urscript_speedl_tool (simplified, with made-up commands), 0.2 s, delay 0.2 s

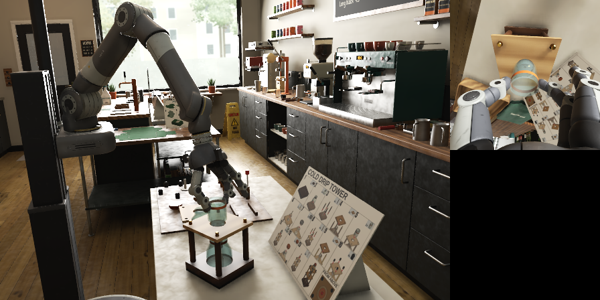R -44 421 1053, 18 97 -17, 71 0 70, 51, tips 0 -39 175, 30 95 177, 0 35 177, -30 95 176. Base. Camera 1427, -1 25 97, 100 4 0

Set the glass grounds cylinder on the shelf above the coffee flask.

speedl(in_tool([0.006, 0.001, 0.023, 0.00, 0.00, 0.00]), a=5)
rq_move(195)
set_thumb([0.000, 0.000, 0.000])
set_index([0.000, 0.000, 0.000])
set_middle([0.000, 0.000, 0.000])
set_ring([0.000, 0.000, 0.000])
set_base([0.000, 0.000, 0.00])
